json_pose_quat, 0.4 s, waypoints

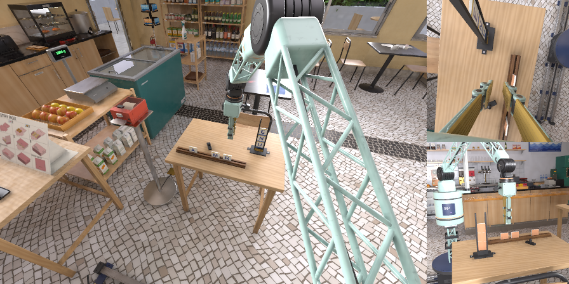R 885 377 179, 1 -1 -100, -100 1 -1, 32. Base. Camera 59 235 880, 70 22 -68, 30 -95 0
{"arm": {"position": [0.885, 0.377, 0.179], "rotation": [0.000, -0.704, 0.710, -0.005], "gripper": 0.032}, "base": [0.000, 0.000, 0.000]}

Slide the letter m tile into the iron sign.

{"arm": {"position": [0.819, 0.449, 0.134], "rotation": [-0.001, -0.704, 0.710, 0.000]}}
